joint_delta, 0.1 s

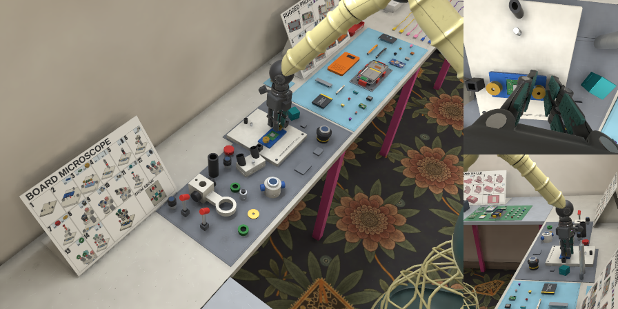R joints 132 24 -4 95 -22 -36 37, 753 -464 55, 0 1 -100, -64 -77 0, 24. Torso joints 579. Camera 677 793 1204, 13 -67 -73, -98 -20 0

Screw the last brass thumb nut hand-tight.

R500505506500488497477515
